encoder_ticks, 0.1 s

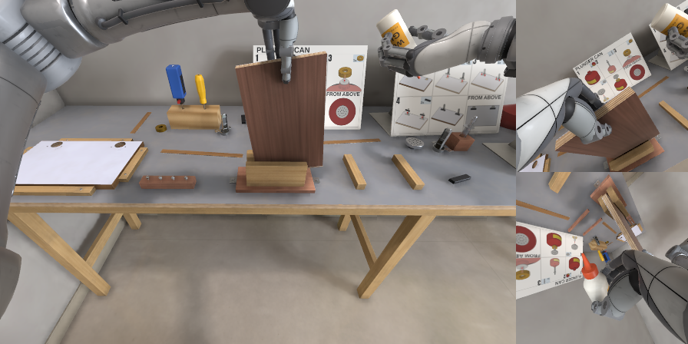R joints 53 44 4 89 -94 71 35, 728 -223 349, 92 35 16, -21 80 -56, 36, tips 14 24 134, 26 76 135, 7 78 135, -11 72 131. L joints 102 47 -61 111 75 -94 92, 632 16 305, 4 -14 -99, -100 -8 -3, 13, tips 16 -32 134, 24 -62 135, 6 -62 135, -11 -62 131. Torso joints 566. Base. Camera 141 9 454, 75 10 -65, 13 -99 0
2652,2545,2091,3066,975,2855,2441,36,14,24,134,26,76,135,7,78,135,-11,72,131,3208,2586,1351,3307,2903,976,3091,13,16,-32,134,24,-62,135,6,-62,135,-11,-62,131,566,0,0,2048

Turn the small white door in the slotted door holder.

2652,2545,2091,3066,976,2855,2440,22,16,53,125,24,60,130,6,66,132,-11,72,131,3209,2585,1352,3306,2904,976,3090,0,17,-60,124,22,-46,129,6,-54,131,-11,-59,130,567,0,0,2048
